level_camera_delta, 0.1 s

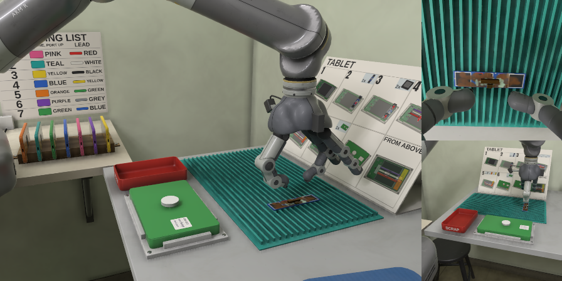R 168 295 644, 4 100 2, 92 -4 39, 37, tips 0 -31 158, 30 125 157, 0 29 161, -30 125 157. Camera 1152, 0 31 95, 100 0 0

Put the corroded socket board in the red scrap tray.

R500500500500500499501t500500500i500500500m500500500r500500500
